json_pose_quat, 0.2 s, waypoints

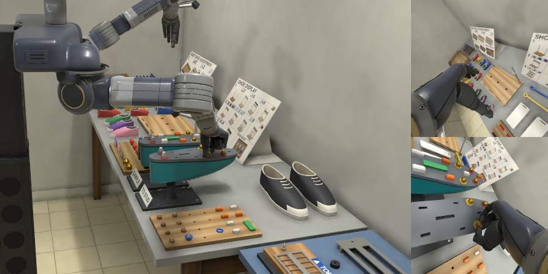R 500 -47 153, 4 4 -100, 67 74 5, 5, tips 17 33 106, 19 60 108, 7 45 63, -10 42 57, -22 41 52. L 539 559 429, -1 0 -100, -34 -94 0, 96, tips 15 12 123, 21 -106 124, 4 -106 125, -13 -107 122, -28 -104 102. Base. Camera -42 -1451 753, 33 88 -33, 94 -33 6
{"right": {"position": [0.500, -0.047, 0.153], "rotation": [0.011, 0.362, 0.932, 0.024], "gripper": 0.005, "thumb": [0.017, 0.033, 0.106], "index": [0.019, 0.060, 0.108], "middle": [0.007, 0.045, 0.063], "ring": [-0.010, 0.042, 0.057], "little": [-0.022, 0.041, 0.052]}, "left": {"position": [0.539, 0.559, 0.429], "rotation": [0.002, 0.985, -0.175, -0.002], "gripper": 0.096, "thumb": [0.015, 0.012, 0.123], "index": [0.021, -0.106, 0.124], "middle": [0.004, -0.106, 0.125], "ring": [-0.013, -0.107, 0.122], "little": [-0.028, -0.104, 0.102]}, "base": [0.000, 0.000, 0.000]}

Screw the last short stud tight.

{"right": {"rotation": [0.013, 0.460, 0.888, 0.022], "gripper": 0.000, "thumb": [0.019, 0.041, 0.102], "index": [0.020, 0.051, 0.103], "middle": [0.007, 0.044, 0.063], "ring": [-0.011, 0.042, 0.056], "little": [-0.022, 0.042, 0.051]}, "left": {"rotation": [0.002, 0.984, -0.176, -0.002]}, "base": [0.000, 0.000, 0.001]}
